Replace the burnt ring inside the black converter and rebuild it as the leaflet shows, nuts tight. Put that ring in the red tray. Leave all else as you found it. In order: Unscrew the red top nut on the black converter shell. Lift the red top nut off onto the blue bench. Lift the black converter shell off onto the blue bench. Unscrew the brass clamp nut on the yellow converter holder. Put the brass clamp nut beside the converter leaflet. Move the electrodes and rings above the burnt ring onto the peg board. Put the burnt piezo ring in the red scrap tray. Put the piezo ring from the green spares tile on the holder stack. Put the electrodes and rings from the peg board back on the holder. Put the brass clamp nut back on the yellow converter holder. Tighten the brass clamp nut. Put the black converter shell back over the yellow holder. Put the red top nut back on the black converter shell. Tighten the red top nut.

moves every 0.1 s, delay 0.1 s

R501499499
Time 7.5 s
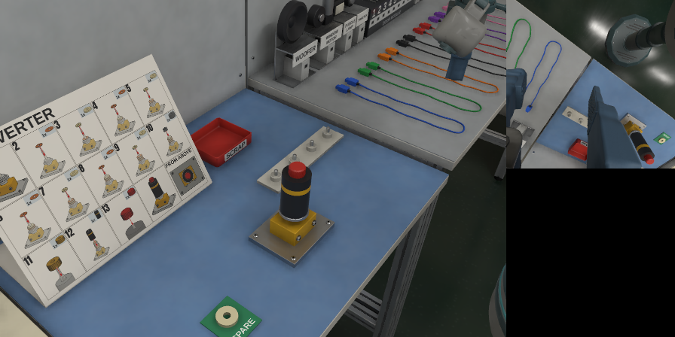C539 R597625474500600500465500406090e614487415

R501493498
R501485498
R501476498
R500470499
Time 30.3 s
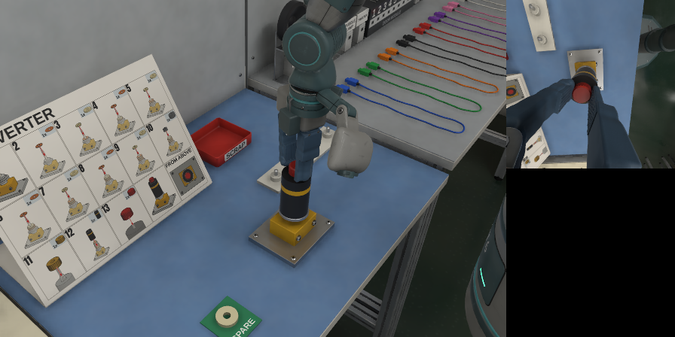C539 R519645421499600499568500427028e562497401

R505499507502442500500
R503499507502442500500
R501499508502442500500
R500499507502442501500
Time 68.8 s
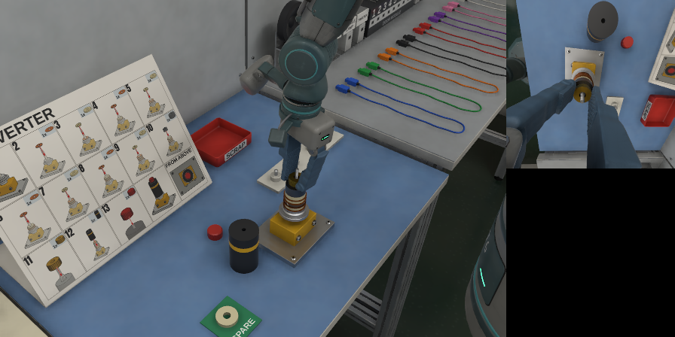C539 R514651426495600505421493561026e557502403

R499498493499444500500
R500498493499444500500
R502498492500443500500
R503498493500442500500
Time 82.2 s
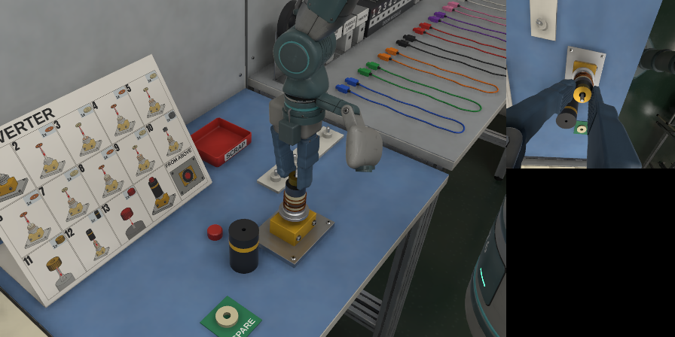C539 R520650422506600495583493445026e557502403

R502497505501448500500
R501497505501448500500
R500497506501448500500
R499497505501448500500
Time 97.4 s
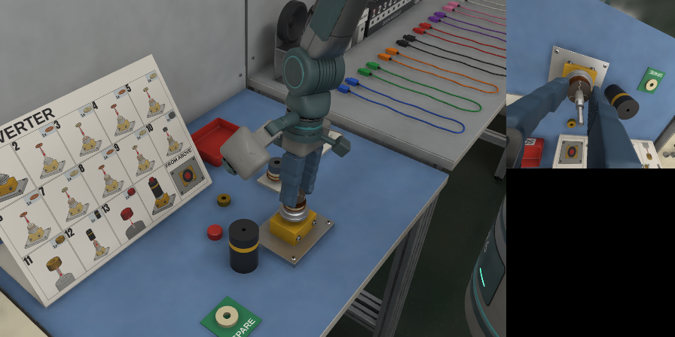C539 R514659420490599488438484423036e555507408

R501496499
hold
hold
R501484500
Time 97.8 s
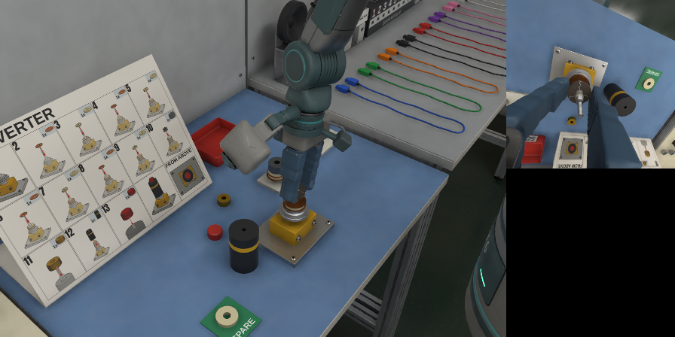C539 R514658420490599488438484423036e555507408

R501469500
R502460499
R501460500500499500500
R496468510501495500500
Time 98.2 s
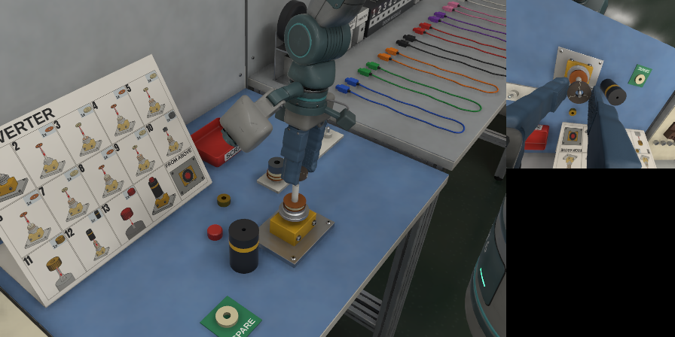C539 R514643420490599488438484423036e564497403

R489480523502490501500
R482493537503486502500
R478502546504483503500
R476509549504482503500
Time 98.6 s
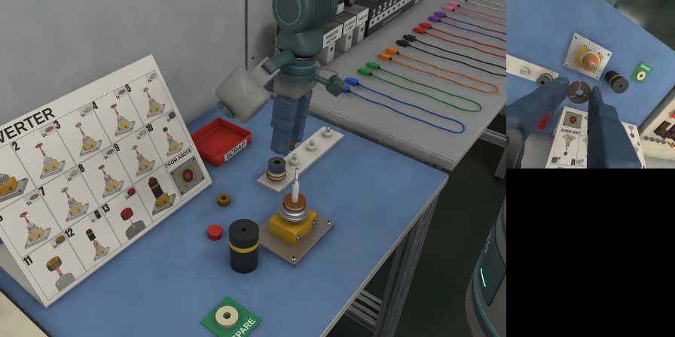C539 R507639435489599489455486412036e563499409

R476512548504482504500
R476514547505482505500
R477516547505482505500
R477519546504482505500
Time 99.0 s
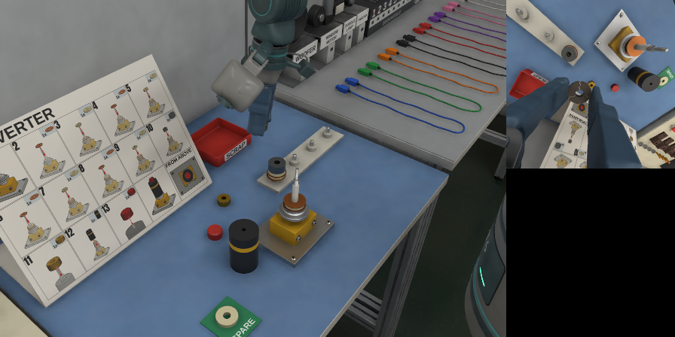C539 R496645456486599491482489402036e558512420

R477521545503482505500
R477524544503482505500
R477526542503482506500
R479530539502482506500
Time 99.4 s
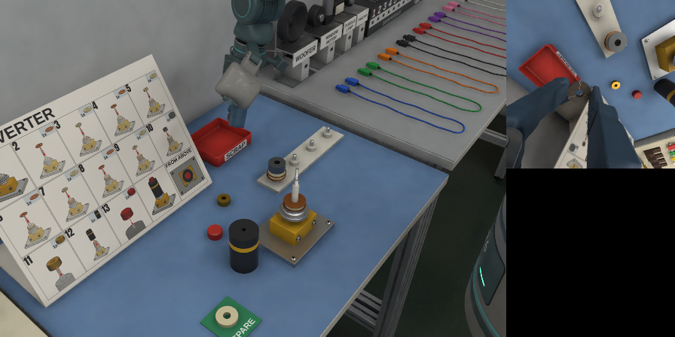C539 R486656476482598489511491401036e553532433

R481533535502482506500
R486534525502485505500
R491531514502488505500
R496519505501493503500
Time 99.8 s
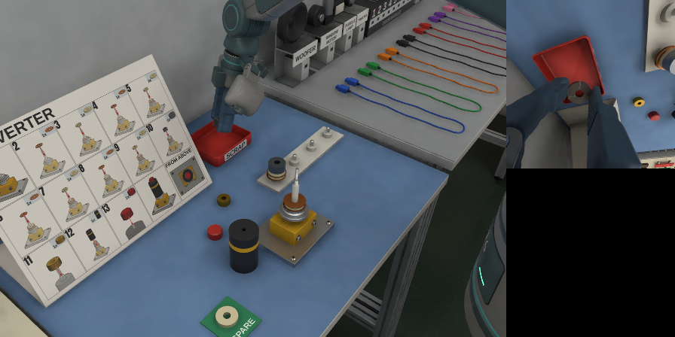C539 R479671487479597486534494406036e550555440

R500506501
hold
R500499498
R500499498
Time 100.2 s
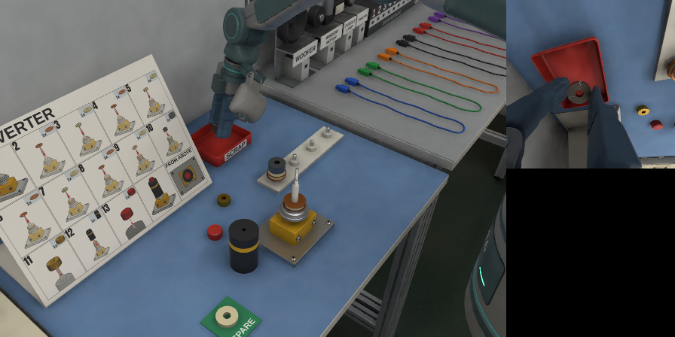C539 R479673488478596486536494407036e550557441

hold
hold
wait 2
R501497498
hold
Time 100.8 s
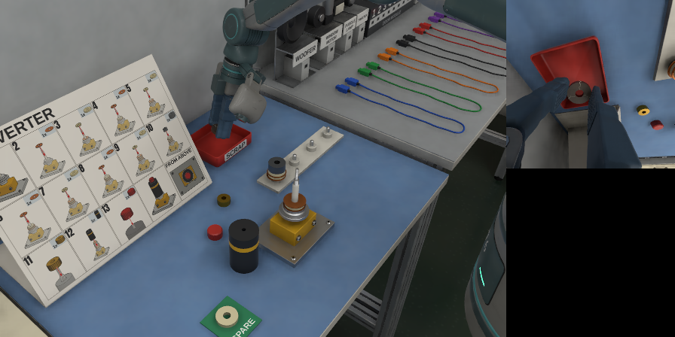C539 R479673488478596486536494407036e550557441

hold
R501499498
hold
R499502501
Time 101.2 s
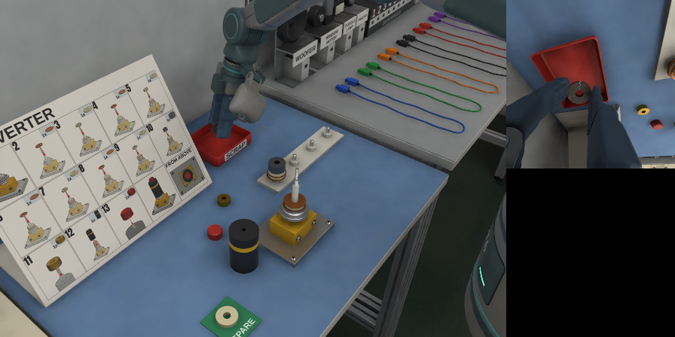C539 R479673488478596486536494407036e550557441

R497508506
R497517508
R499525504
R500523499501501501500
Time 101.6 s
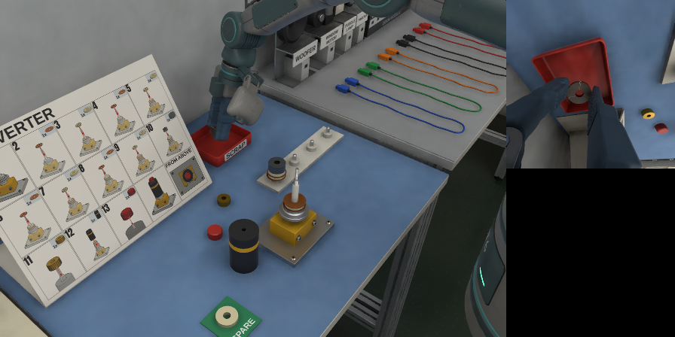C539 R478679491478596485536494407036e550568442

R501512498
R501503498
hold
hold
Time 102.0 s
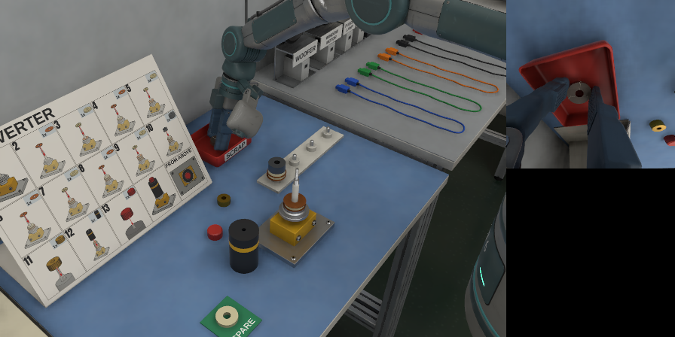C539 R478684490477596486535495407036e550570442

R501501498500500500515
hold
R501500498500500500510
R502499496
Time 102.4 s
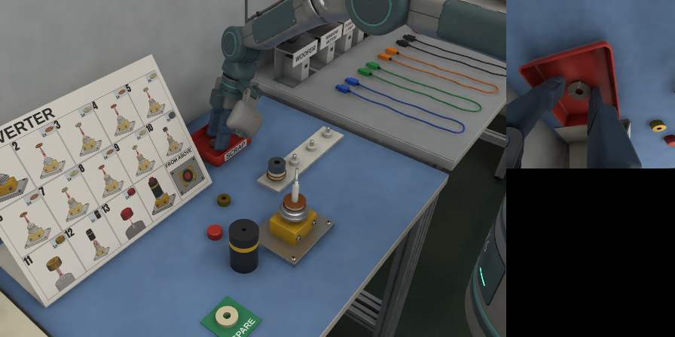C539 R478684491477596486535495407051e550570442

R502489496
R502472496
R502455495501502499500
R503446489501506496500
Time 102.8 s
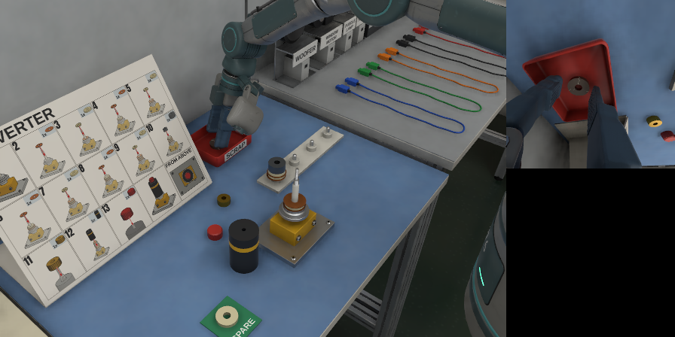C539 R478676490477596487535495406047e550559441

R503447478501510494500
R502451466501512493500
R503458456500511492500
R504465449500511492500
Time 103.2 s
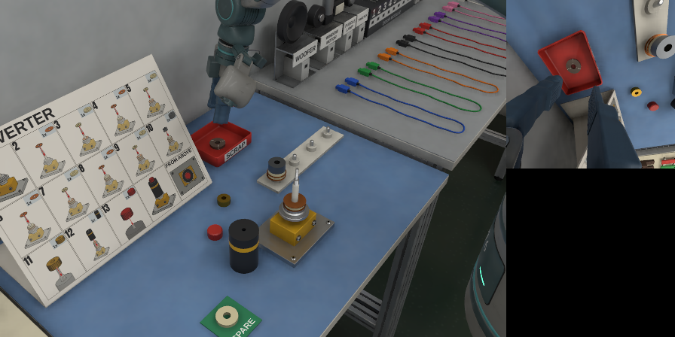C539 R479655479484598491520495402047e550535431

R504473444499511492500
R504479441499511492500
R504484440499511492500
R504488438499512493500
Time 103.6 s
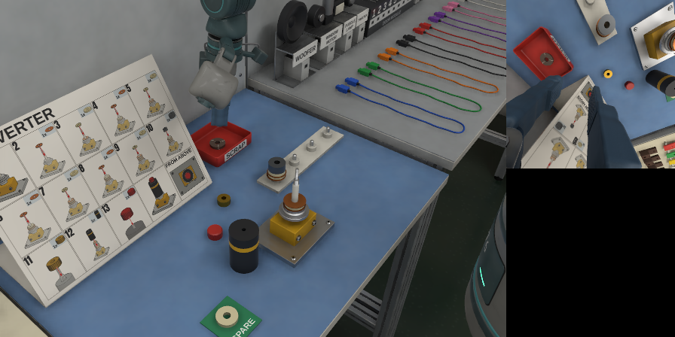C539 R480645456493600493502493400047e548520416

R504493438498512493500
R505496438497511493500
R504499438497511493500
R504503437497511493500
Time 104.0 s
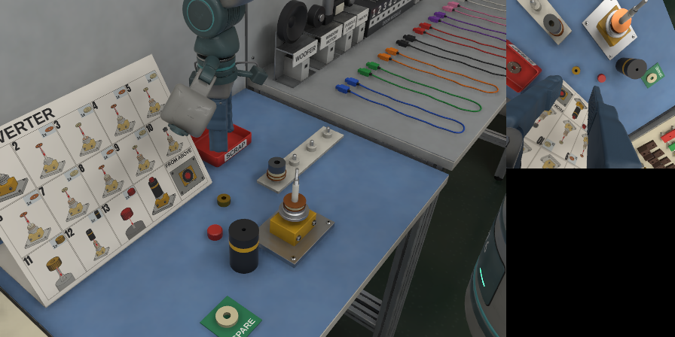C539 R482642429502600491484492402047e546514403

R504506437497511493500
R504509439496511493500
R504513440496511494500
R504518441496511494500
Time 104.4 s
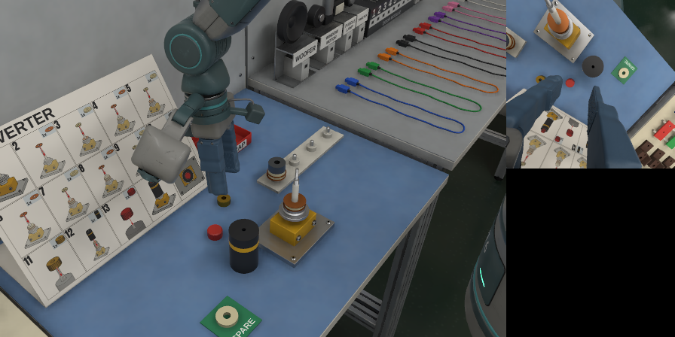C539 R484646403511598486466491406047e541514391

R504523443496511494500
R504529447495511495500
R503536453494511495500
R503543460494511495500
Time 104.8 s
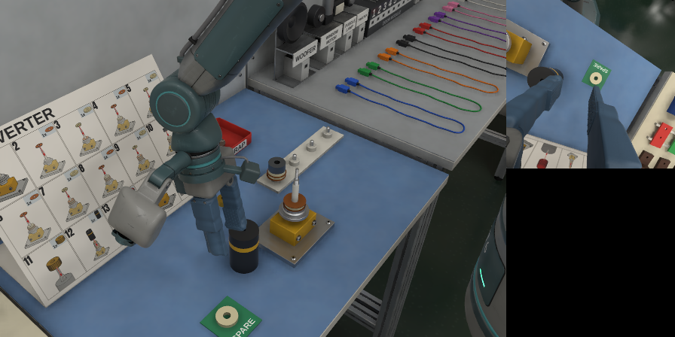C539 R485657379516596479450490414047e534523382

R502544471495510496500
R502539484496508497500
R501528494497505499500
R501514499498502500500
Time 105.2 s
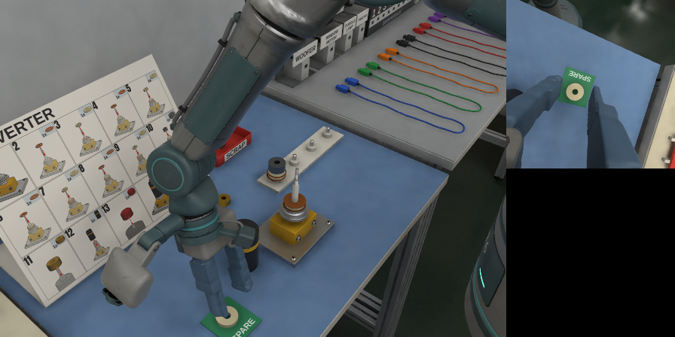C539 R486675368520594471438489422047e527537381

hold
hold
hold
hold
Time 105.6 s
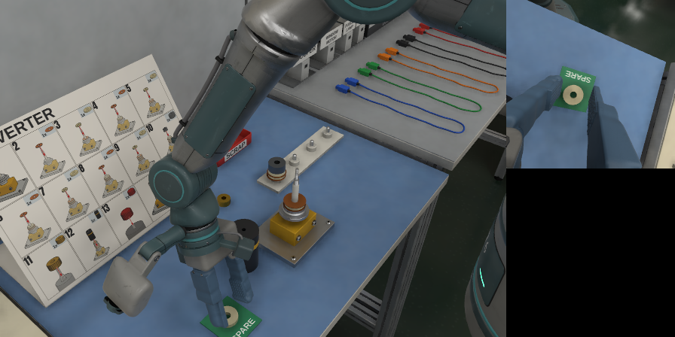C539 R485677368519593470438488423047e527538381

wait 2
R502499502
hold
R501499502
R501499501
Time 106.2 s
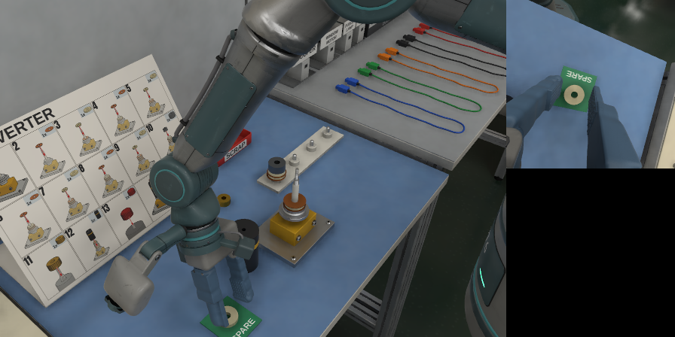C539 R486677368519593470438488423047e527538381

hold
hold
R502502501
R503507501
R502512501
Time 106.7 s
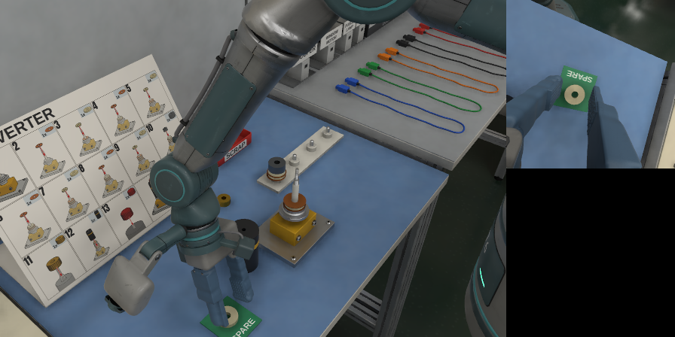C539 R486678368519593470438488423047e526539382

R501513501
R502509502
R503504503
hold
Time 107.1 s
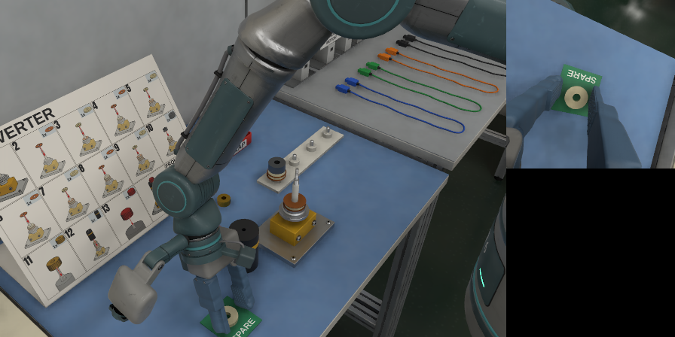C539 R486683369520593470438488423047e525542382

R502502501
R502502501499500500483
hold
hold
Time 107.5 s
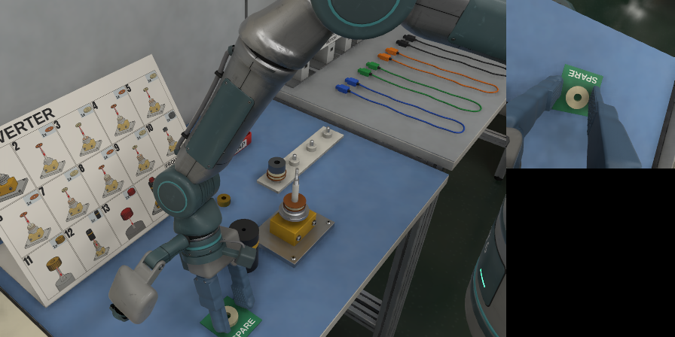C539 R486683369520593470437489423046e525542382

hold
R502502501499500501500
hold
hold
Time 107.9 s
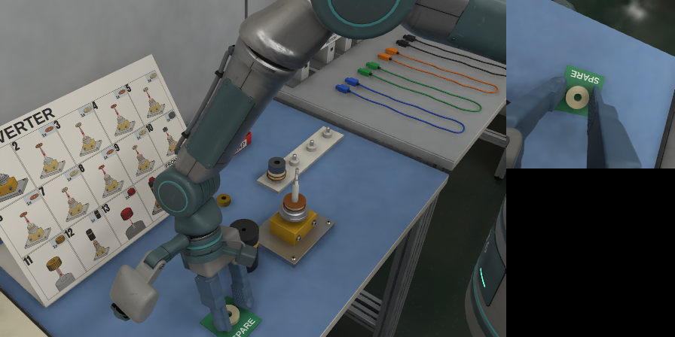C539 R487683370520593470437489423036e525542382

hold
R501500499
R501497499499500501492
R501493499
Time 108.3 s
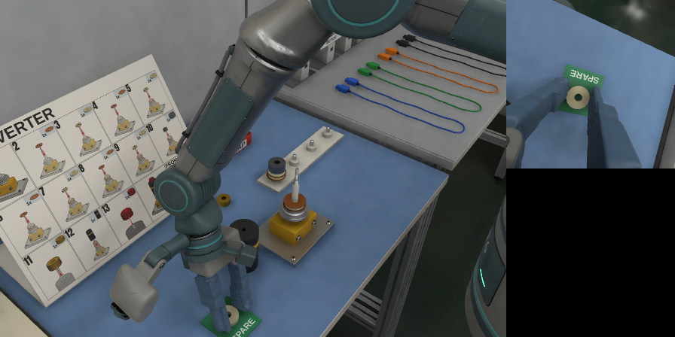C539 R487683369519593470437488423036e526542382

R501489500
R502489500
hold
R501497500
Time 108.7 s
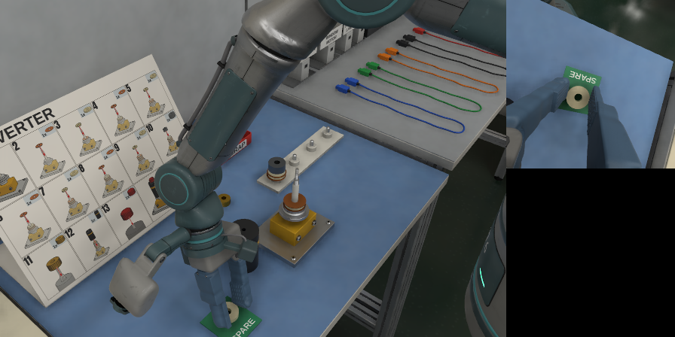C539 R487680369519593469437488423036e527539382

hold
hold
R502483502
R504467505
R509454513
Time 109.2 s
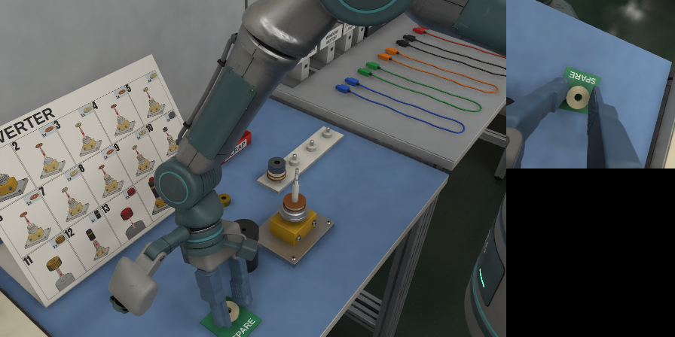C539 R487675370519593469437487423036e529533383

R515449520
R519450528
R522455534
R525461540
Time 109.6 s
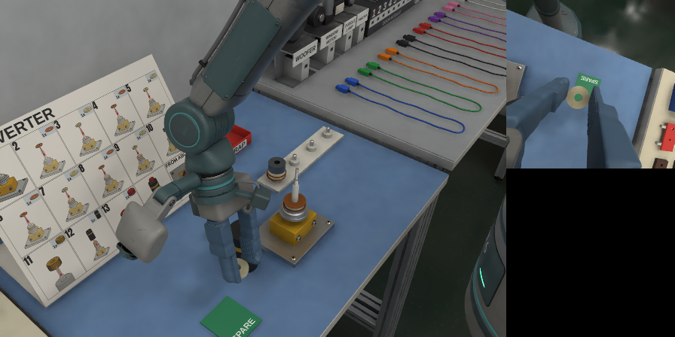C539 R493655379518593469437487423036e539516388

R527466543
R529471545
R530475547501500499500
R531481549
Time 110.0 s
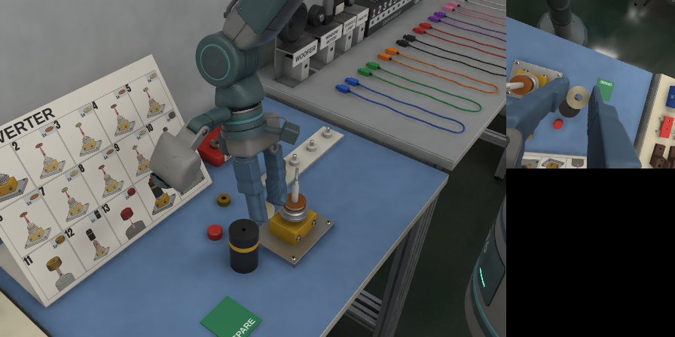C539 R504641397518593469437486423036e551506398

R531487548
R526498540
R519506529
R510508515
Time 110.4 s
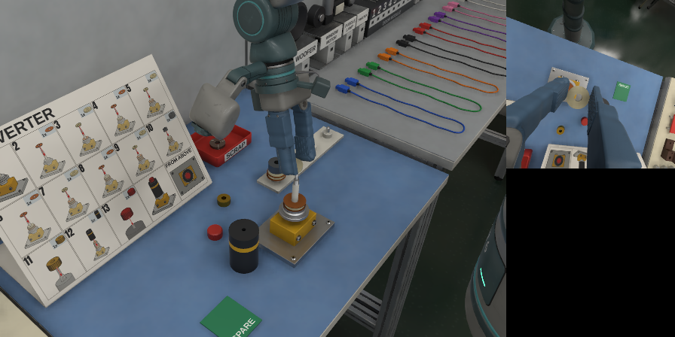C539 R515638416518593469437487423036e557504407

R503504504
hold
hold
hold
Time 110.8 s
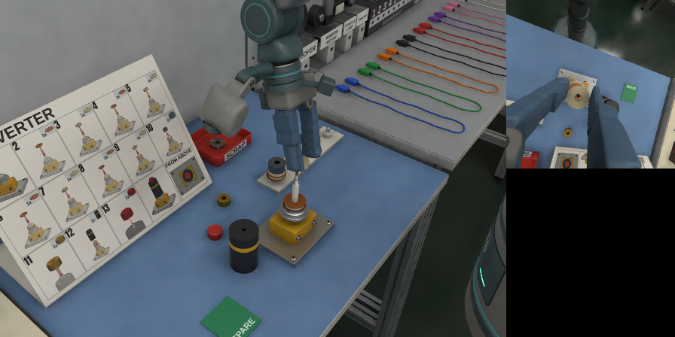C539 R517640418519593470437488423036e557505408

hold
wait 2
R501499498
hold
hold
